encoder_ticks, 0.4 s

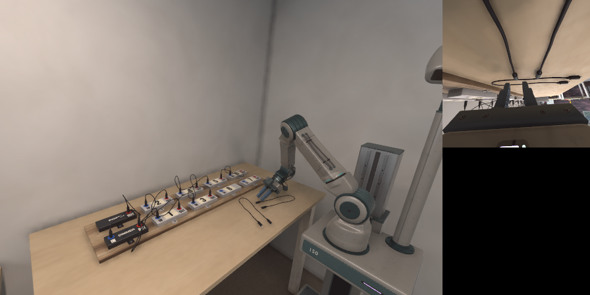R joints 87 46 -35 118 80 76 19, 37 -446 38, 73 -22 -65, 28 96 -1, 26. Torso joints 514. Base. Camera 912 184 646, -63 -71 -30, -76 65 4
3033,2571,1651,3393,2953,2918,2264,26,514,0,0,2048

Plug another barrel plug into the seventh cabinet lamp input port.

3034,2598,1665,3374,2951,2920,2248,26,514,0,0,2048
